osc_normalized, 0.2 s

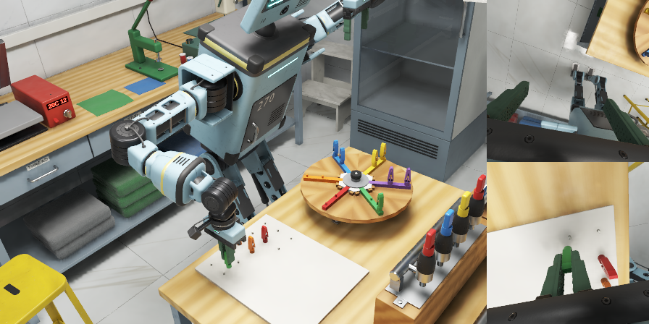R 346 -573 61, -1 0 -100, -100 9 0, 12. L 276 256 400, 0 0 -100, 0 -100 0, 110. Base. Camera 1044 -1263 1023, -55 62 -56, 78 61 -8

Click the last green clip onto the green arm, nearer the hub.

[0.145, 0.245, 0.109, 0.002, -0.004, 0.128, 1.00, 0.000, 0.000, 0.000, 0.000, 0.000, 0.000, -1.00, 0.000, 0.000, 0.000]
